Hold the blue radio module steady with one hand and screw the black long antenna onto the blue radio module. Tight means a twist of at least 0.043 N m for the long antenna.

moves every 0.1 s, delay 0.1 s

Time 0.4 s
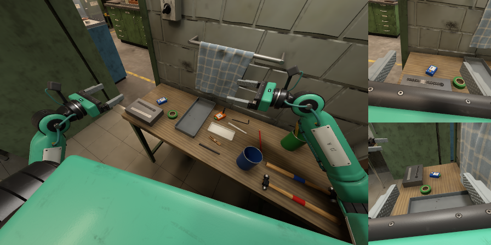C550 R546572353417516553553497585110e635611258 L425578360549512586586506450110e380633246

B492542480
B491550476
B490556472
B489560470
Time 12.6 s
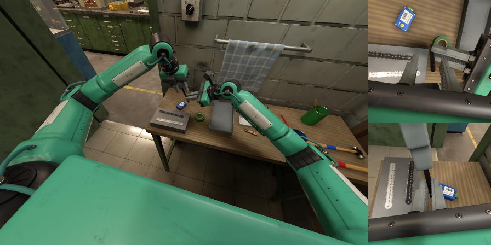C550 R502601377420549534524474594008e609603295 L500592375532593517592475470035e400578344

R501499499
hold
hold
L503498498
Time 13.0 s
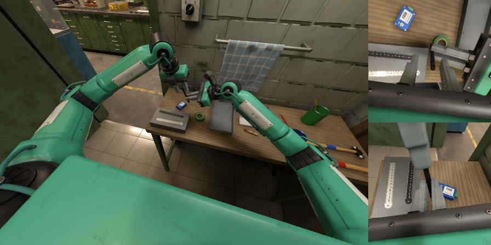C550 R503601377420549534524475594008e609603295 L500592375532593517592475470035e400578344

L504497497
L504498497
hold
hold
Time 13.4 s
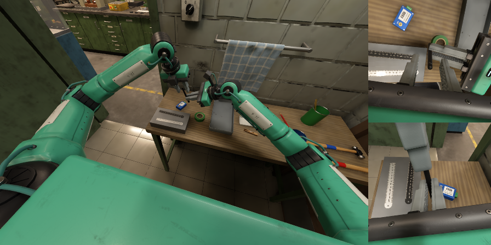C550 R503601377420549534524474594008e609603295 L501591374532593517592475470035e402578345

hold
L500499499501500500464
hold
hold
hold
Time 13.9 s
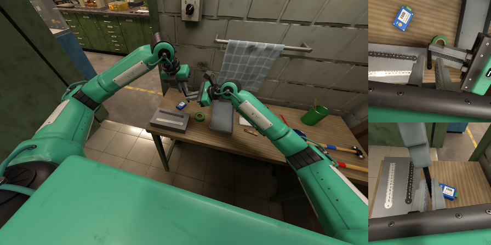C550 R503601377420549534524474594008e609603295 L501591374532593518592475469007e401578345

hold
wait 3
R500499498500500500540
R500499498500500500540
R501499499500500500540
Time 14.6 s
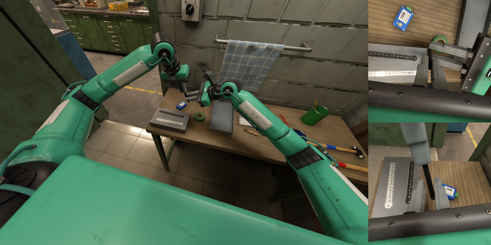C550 R502601377420549534524475594037e609603295 L501591374532593518592475469006e401578345

R501499499500500500540
R501499499500500500534
hold
hold
hold
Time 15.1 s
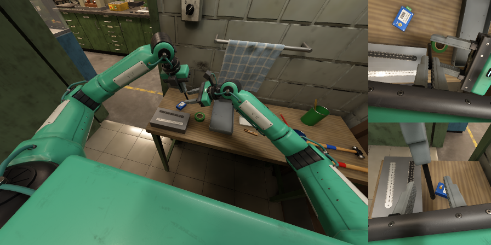C550 R503601377420549534524475594048e609603295 L501591374532593518592475469006e401578345

hold
hold
R503498498
R507496496
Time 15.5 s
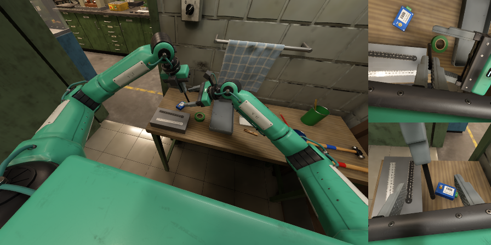C550 R503601377420549534524475594082e609603294 L501591374532593518592475469006e401578344

R511498499499503500500
R513505504496507500500
R510512508493510500500 L499500501498495501500
R504517511492512501500 L498503505494487501500
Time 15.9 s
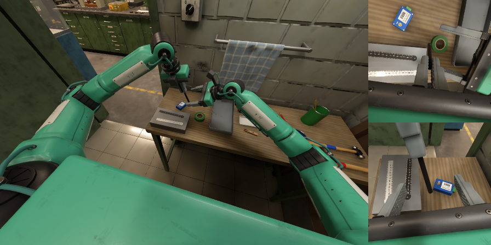C550 R507603378422551537531479593082e611603293 L501591374531593518592475470006e402578345

R500519513492512501500 L496506510490476501500
R498520513493511500500 L494509514486466502500
R497520513493511500500 L493510517485459503500e511490507
R497521513494512501500 L493510517486457504500e508480508
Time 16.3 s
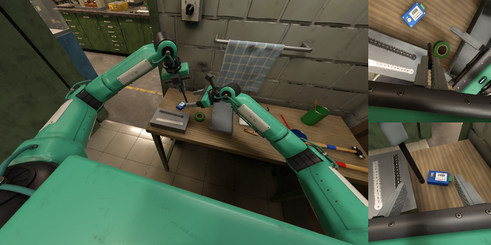C550 R507611384429555544546490588082e607605294 L499595379523597512596476514006e406577347

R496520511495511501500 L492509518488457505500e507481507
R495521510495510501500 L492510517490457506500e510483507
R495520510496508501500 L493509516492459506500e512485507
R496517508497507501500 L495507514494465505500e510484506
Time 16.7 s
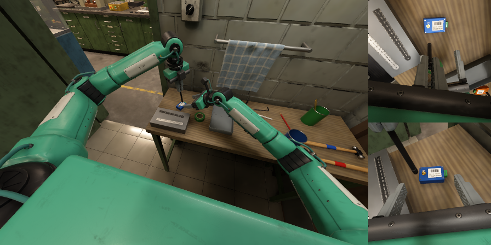C550 R505621389435558550560498580082e602609295 L495600388508600505568491572006e409569349

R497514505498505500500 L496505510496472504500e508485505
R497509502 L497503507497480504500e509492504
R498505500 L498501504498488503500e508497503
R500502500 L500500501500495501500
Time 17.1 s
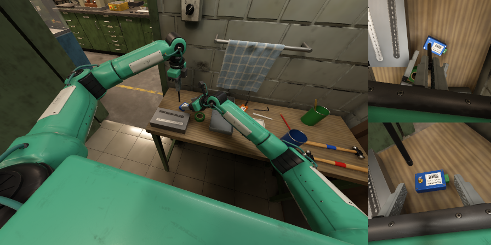C550 R504626392438559552564500577082e599611295 L494603392501600500539499592006e411565351

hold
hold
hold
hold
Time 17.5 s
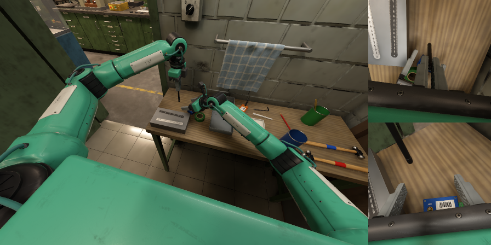C550 R503627392438559552564500577082e599611295 L493603392500600500535500594006e412565351

R505499497 L507500496
R511499496 L514500492
R518501494500501501500 L523502488
R521503493 L528504486
